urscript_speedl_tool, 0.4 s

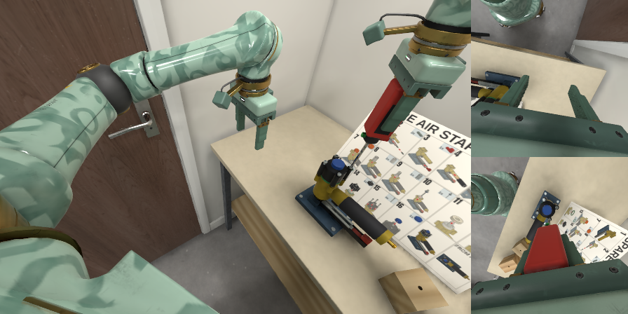R 292 228 319, -1 100 0, 25 0 97, 42. L 35 325 381, 0 100 0, -52 0 86, 73. Base. Camera 569, 0 73 68, 100 0 0

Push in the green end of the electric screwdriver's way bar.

speedl(in_tool([0.000, 0.000, 0.005, 0.00, 0.00, 0.00]), a=5) # right
rq_move(181) # right
speedl(in_tool([0.000, 0.000, 0.000, 0.00, 0.00, 0.00]), a=5) # left
rq_move(87) # left
set_base([0.000, 0.000, 0.000])
